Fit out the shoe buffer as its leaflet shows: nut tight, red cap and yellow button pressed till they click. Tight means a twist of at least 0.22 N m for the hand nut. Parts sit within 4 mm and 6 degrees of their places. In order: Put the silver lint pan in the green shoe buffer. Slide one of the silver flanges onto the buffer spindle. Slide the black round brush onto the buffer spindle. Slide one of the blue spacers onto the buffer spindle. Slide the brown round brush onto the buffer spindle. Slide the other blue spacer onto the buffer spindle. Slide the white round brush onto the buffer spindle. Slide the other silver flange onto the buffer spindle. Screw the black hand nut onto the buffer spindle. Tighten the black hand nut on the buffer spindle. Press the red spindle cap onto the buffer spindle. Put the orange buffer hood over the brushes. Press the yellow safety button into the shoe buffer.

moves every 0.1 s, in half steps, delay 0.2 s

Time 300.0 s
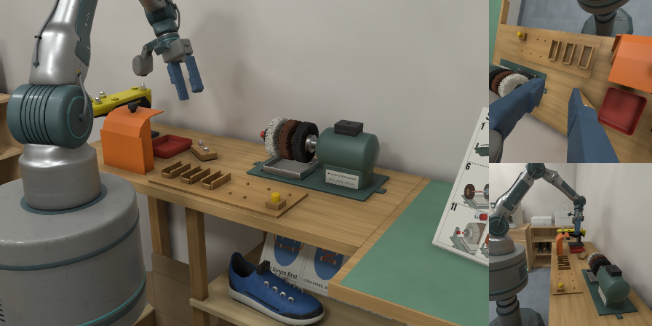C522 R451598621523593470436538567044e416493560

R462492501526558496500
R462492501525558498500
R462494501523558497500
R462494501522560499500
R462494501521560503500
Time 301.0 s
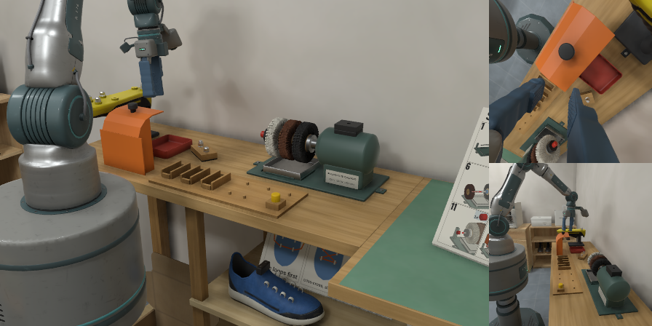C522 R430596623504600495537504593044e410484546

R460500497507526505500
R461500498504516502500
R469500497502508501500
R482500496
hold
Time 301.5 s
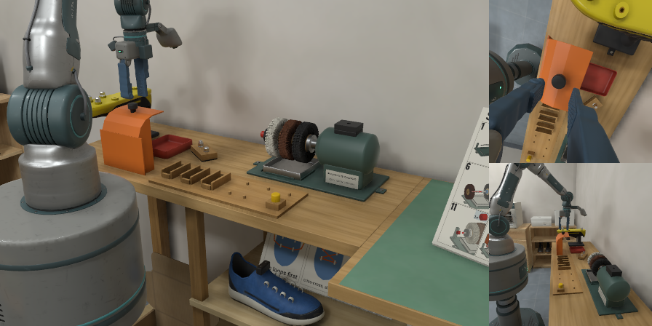C522 R420597623500600500558500582044e407483544

hold
R499512497
R497526497
R496532494501498503500
R496526494
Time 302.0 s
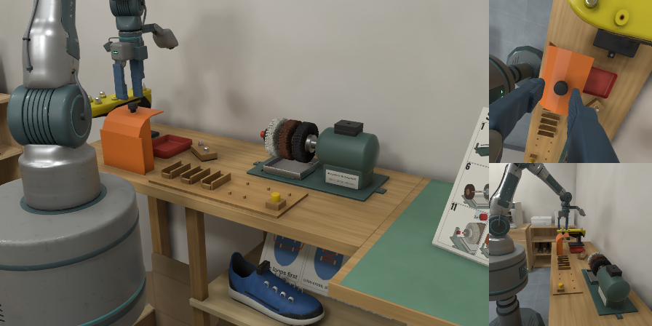C522 R419599623500600500558500582044e407483545

R497518492
R497510492
R498504495
hold
hold
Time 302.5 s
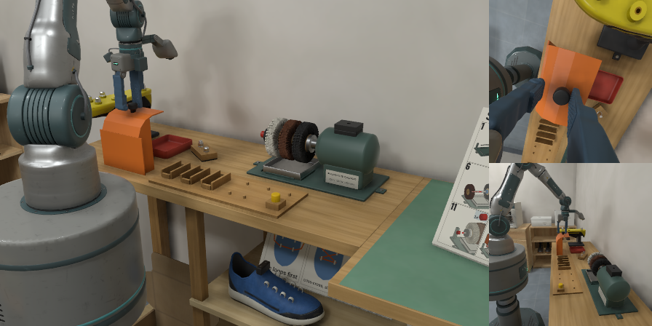C522 R418605622499600500557500582044e407484547

hold
R500498496500500500460
R500498496500500500460
R502496496500500500460
R501496498
R501498498500500500473
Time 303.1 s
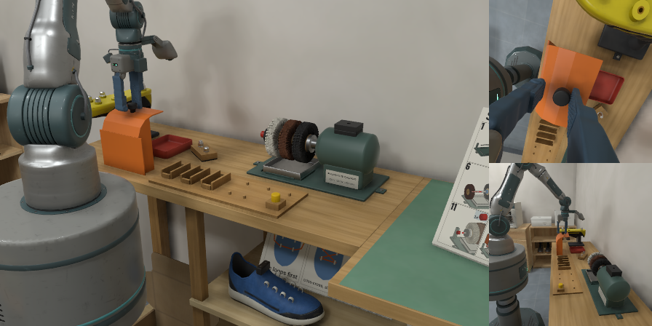C522 R418605622499600500557500582027e407484547

hold
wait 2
R499478497
R502458496
R506442496
R513436495500496500500
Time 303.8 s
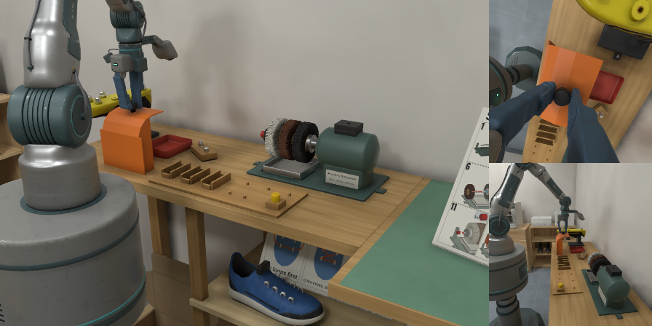C522 R418603622499600500557500582026e407483545

R527440492500490500500
R541448487500484500500
R550456485500474500500
R557458484500464500500
R562462484500456500500
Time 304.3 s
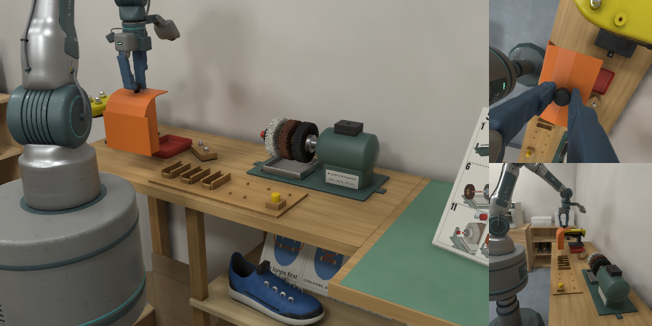C522 R425588621499600500549500587026e409480538

R563464482500450500500
R558468482500446500500
R557468484500444500500
R556472483500442500500
R557474484500442500500
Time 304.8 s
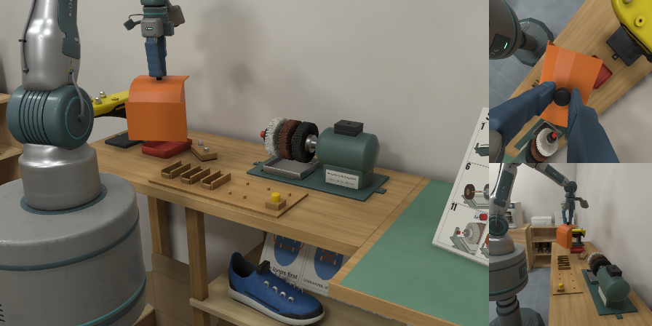C522 R441580617499600500505500600026e413479534

R557474484498442499500
R557474484497444501500
R557476484497444501500
R557476484500444500500
R556476483500442500500
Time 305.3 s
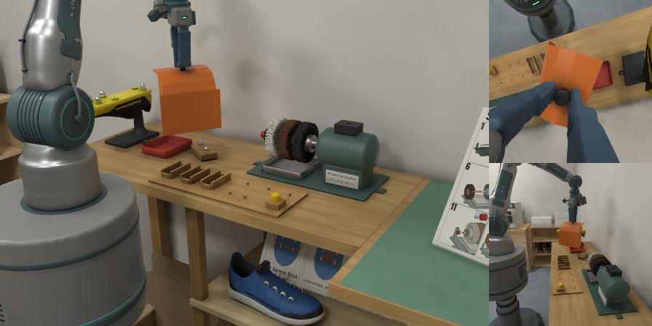C522 R456573613499600500453500588026e417480533

R558476482500442500500
R558478482498444499500
R557478484498444499500
R557478484498442499500
R557478484500442500500
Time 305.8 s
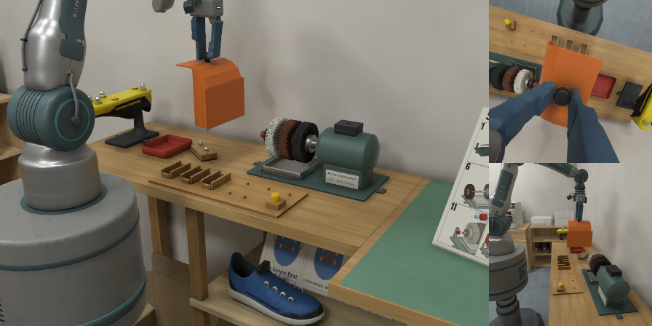C522 R472568609499600500414499551026e422481533

R557480484501444498500
R559480485499444497500
R557480484498442499500
R557482484498442499500
R558484482499444497500
